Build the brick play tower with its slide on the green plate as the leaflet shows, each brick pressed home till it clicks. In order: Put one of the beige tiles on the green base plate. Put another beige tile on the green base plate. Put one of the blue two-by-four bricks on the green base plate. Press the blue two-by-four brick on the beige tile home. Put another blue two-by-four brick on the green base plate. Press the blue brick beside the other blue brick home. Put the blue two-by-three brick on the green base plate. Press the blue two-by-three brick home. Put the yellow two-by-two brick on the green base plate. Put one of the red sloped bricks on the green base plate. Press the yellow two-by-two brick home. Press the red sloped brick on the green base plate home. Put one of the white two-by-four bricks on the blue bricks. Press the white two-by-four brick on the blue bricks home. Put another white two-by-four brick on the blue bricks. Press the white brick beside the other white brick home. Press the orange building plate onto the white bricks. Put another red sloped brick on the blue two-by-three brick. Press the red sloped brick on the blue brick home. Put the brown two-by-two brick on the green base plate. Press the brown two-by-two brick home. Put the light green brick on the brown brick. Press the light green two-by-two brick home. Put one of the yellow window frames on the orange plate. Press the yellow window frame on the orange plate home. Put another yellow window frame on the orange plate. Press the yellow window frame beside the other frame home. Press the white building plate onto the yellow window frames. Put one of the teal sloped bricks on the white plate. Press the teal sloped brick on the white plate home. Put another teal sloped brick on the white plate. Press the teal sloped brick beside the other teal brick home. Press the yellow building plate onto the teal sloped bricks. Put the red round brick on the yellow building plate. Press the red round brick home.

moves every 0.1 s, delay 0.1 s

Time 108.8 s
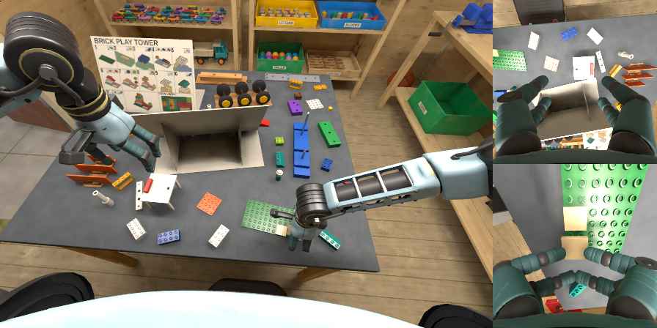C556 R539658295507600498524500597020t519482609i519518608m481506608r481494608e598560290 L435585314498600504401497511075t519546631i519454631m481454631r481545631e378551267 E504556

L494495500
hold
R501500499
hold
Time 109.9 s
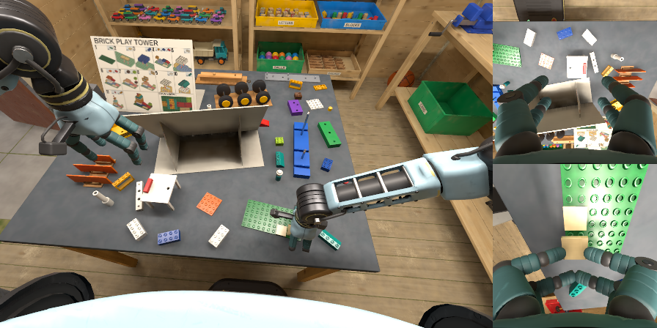C556 R539658295507600498524500597020t519482609i519518608m481506608r481494608e598560290 L433583315497600504400496508075t519546631i519454631m481454631r481545631e378550266 E504556

hold
R501502499
R502506500499500501500e504507496
R503510500e503512495
R503513500e502514495
R502512499e500512497
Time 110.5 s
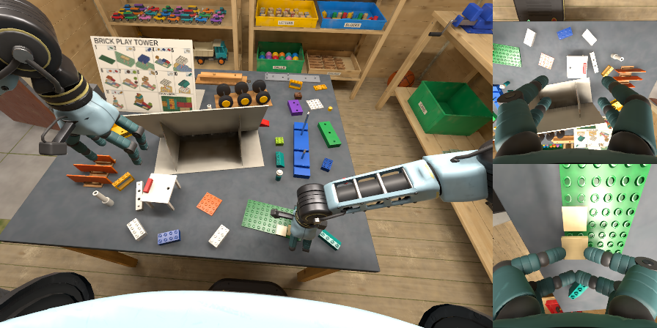C556 R540661295506600497524501597020t519482609i519518608m481506608r481494608e599563289 L433583315497600504400497508075t519546631i519454631m481454631r481545631e378550266 E504556

R501510499500500500500
hold
hold
hold
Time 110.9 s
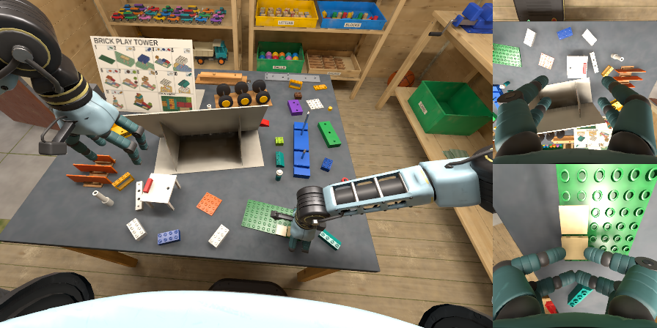C556 R540664295506600497524501597020t519482609i519518608m481506608r481494608e598565288 L433583315497600504400497508075t519546631i519454631m481454631r481545631e378550266 E504556

R500500499
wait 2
R500500499
R499500499t500503498i500497499m500496498r500504498
R499501499
R500502499
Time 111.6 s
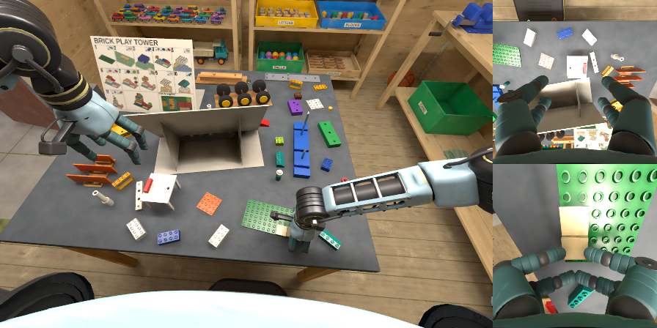C556 R539664295506600497524501597020t519482608i519519609m481506608r481494608e598565289 L433583315497600504400497508075t519546631i519454631m481454631r481545631e378550266 E504556

R500503499
R501503499
hold
hold
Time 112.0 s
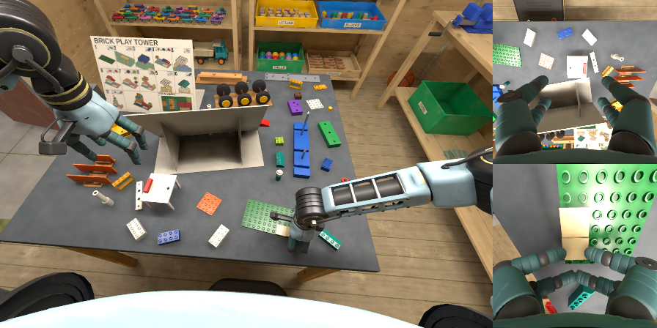C556 R539665295506600497524501597020t519483608i519519609m481506608r481494608e598566289 L433583315497600504400497508075t519546631i519454631m481454631r481545631e378550267 E504556

L501500499
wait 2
R501503499
R501506499
R501508499
R501509500
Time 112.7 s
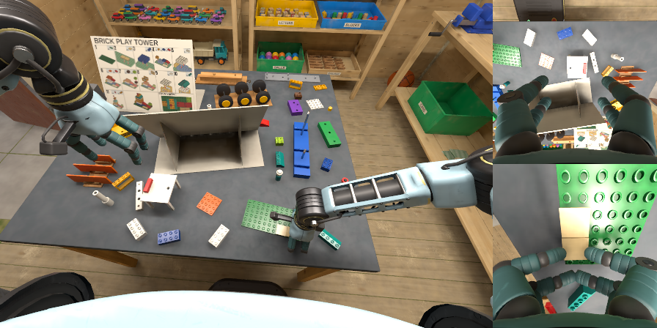C556 R539665295506600497524501597020t519483607i519519608m481506608r481494608e598566289 L433583315497600504400497508075t519546631i519454631m481454631r481545631e378550267 E504556

R501509500
R501510499
R501510499
R502511499
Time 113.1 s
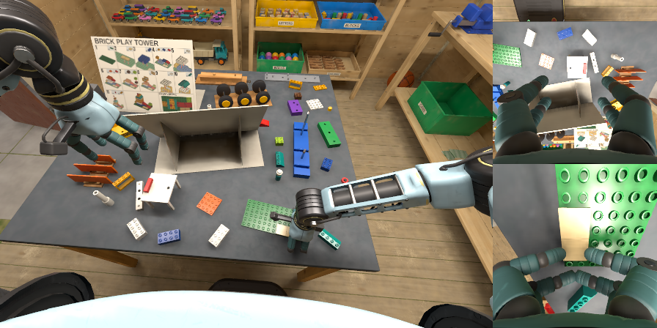C556 R539666296505600498524501597020t519482607i519519606m481506608r481494608e598567289 L433583315497600504400497508075t519546631i519454631m481454631r481545631e378550268 E504556

hold
hold
R501507499
R501504499
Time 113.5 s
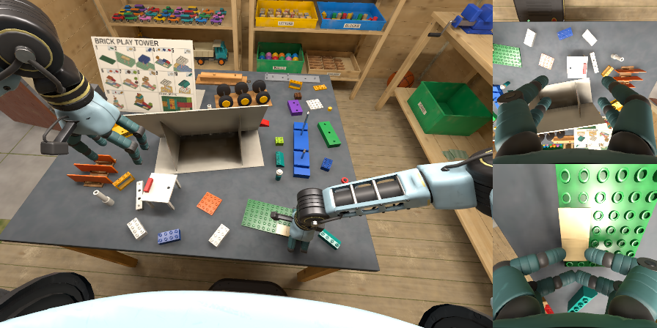C556 R539666296504600498524501597020t519482607i519519606m481506608r481494608e598566289 L433583315497600504400497508075t519546631i519454631m481454631r481545631e378550268 E504556

R501501499
R501498499t500502500i500497500m500497498r500503498
Rt500501500i500499500m500499500r500501500
Rt500499499i500502499m500501500r500499500
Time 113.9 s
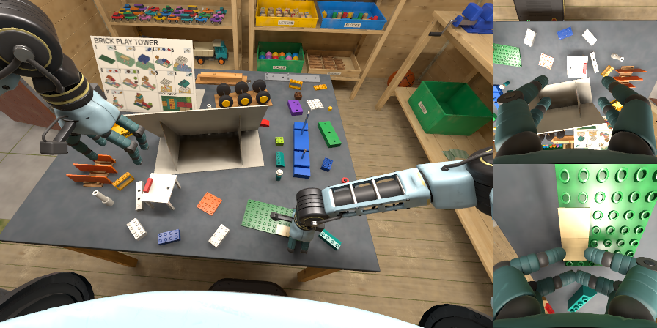C556 R539666295506600497524501597020t519482608i519519607m481506609r481494608e598566288 L433583315497600504400497508075t519546631i519454631m481454631r481545631e378550267 E504556

Rt500497499i500503500m500503500r500497500
Rt500495500i500505501m500505499r500495499
R500499499t500491505i500510507m500519502r500481502
Rt500495503i500506504
